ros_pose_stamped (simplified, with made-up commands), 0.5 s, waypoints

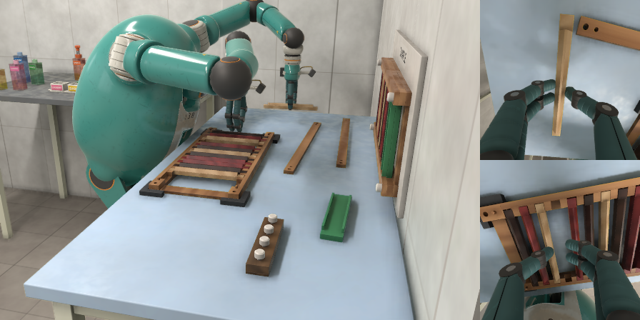R 310 -76 78, 1 -2 -100, -11 -99 2, 18, tips 0 -18 145, 12 16 147, -12 16 146. L 418 283 64, 1 0 -100, 9 -100 0, 11, tips 0 15 145, 12 -13 146, -12 -14 146. Base. Camera 621 -1337 458, -22 91 -35, 97 24 1
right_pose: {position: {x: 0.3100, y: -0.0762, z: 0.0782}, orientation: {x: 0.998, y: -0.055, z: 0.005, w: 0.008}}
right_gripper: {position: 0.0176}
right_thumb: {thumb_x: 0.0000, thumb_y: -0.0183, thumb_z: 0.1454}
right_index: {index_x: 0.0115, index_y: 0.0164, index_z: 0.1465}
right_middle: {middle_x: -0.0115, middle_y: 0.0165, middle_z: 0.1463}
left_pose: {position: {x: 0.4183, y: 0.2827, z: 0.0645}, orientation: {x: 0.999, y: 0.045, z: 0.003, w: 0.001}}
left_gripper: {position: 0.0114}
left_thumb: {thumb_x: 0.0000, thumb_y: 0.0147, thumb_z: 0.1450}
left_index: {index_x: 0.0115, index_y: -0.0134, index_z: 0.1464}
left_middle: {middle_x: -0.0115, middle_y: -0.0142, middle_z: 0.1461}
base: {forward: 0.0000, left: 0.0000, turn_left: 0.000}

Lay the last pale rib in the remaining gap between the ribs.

right_pose: {position: {x: 0.4239, y: -0.2112, z: 0.0810}, orientation: {x: 0.944, y: -0.331, z: 0.001, w: 0.007}}
right_gripper: {position: 0.0178}
right_thumb: {thumb_x: 0.0000, thumb_y: -0.0180, thumb_z: 0.1455}
right_index: {index_x: 0.0115, index_y: 0.0169, index_z: 0.1465}
right_middle: {middle_x: -0.0115, middle_y: 0.0158, middle_z: 0.1462}
left_pose: {position: {x: 0.3728, y: 0.1516, z: 0.0706}, orientation: {x: 0.999, y: 0.031, z: 0.008, w: 0.000}}
left_gripper: {position: 0.0000}
left_thumb: {thumb_x: 0.0000, thumb_y: 0.0051, thumb_z: 0.1411}
left_index: {index_x: 0.0115, index_y: -0.0047, index_z: 0.1434}
left_middle: {middle_x: -0.0115, middle_y: -0.0068, middle_z: 0.1433}
base: {forward: -0.0001, left: 0.0000, turn_left: 0.000}
